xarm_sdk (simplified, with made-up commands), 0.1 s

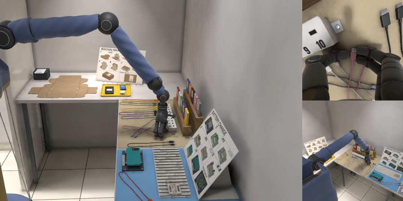R 52 -1116 2, 0 0 -100, -93 37 0, 19, tips 0 -21 158, 15 19 159, -15 20 160. Base. Camera -1654 -1014 1012, 91 -2 -42, -1 -100 3
arm.set_servo_cartesian([52.5, -1116.0, 1.8, -179.9, -0.1, -111.9])
arm.set_gripper_position(104)
arm.move_thumb(0.0, -21.3, 158.1)
arm.move_index(15.2, 19.3, 159.2)
arm.move_middle(-15.2, 20.2, 159.6)
base.move(0.0, 0.0, 0.0)

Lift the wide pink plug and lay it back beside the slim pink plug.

arm.set_servo_cartesian([52.7, -1114.8, -0.8, -179.6, 0.0, -112.0])
arm.set_gripper_position(106)
arm.move_index(15.2, 20.5, 161.2)
arm.move_middle(-15.2, 20.1, 160.3)
base.move(0.0, -0.1, 0.0)
